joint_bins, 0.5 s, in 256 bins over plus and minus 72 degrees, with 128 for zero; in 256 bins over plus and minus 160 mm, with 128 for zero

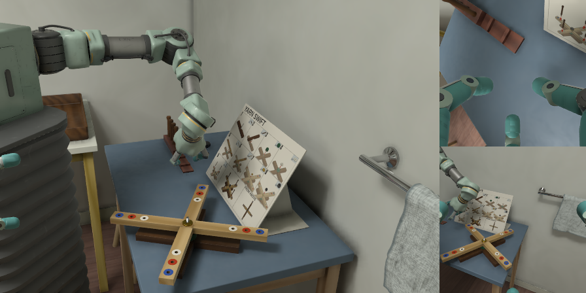R joints 14 29 27 134 -105 95 -118, 390 -199 1168, 43 90 -7, 82 -42 -39, 142, tips 0 -82 147, 71 41 147, -71 41 147. L joints 91 59 -123 109 -142 125 25, 315 462 904, -44 49 -75, 89 37 -28, 49, tips 0 32 146, 28 -16 146, -28 -16 147. Torso joints 418. Base. Camera 929 -554 1477, -40 82 -42, 89 45 2

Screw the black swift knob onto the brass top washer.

128 128 128 128 128 128 128 255 128 128 128 128 128 128 128 128 128 134 150 121 104 134 117 88 89 128 128 128 128 128 128 128 128 128 128 128 128 128
